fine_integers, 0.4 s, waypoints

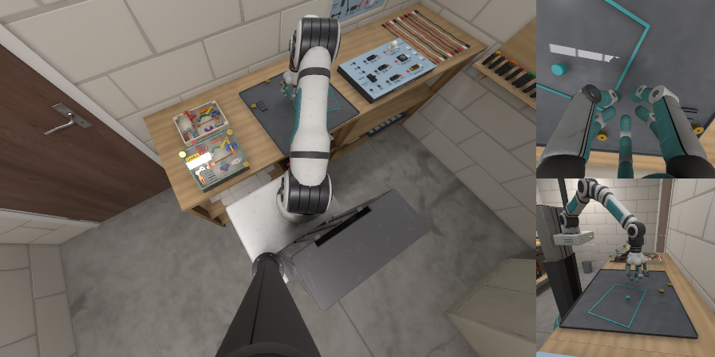R 611 -363 71, 0 0 -100, 69 72 0, 32, tips 0 -24 146, 23 -7 146, 14 19 147, -14 20 147, -23 -7 146. Base. Camera -9 154 825, 31 -18 -93, -51 -86 0
61080,-36320,7094,-11759,-29119,-59,3157,0,-2350,14626,2257,-735,14604,1410,1900,14660,-1414,1964,14659,-2287,-721,14623,0,0,0

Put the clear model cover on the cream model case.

61080,-36320,7094,-11806,-29100,-26,3115,0,-2368,14632,2288,-756,14619,1437,1945,14637,-1455,1930,14620,-2317,-743,14637,4,-8558,0
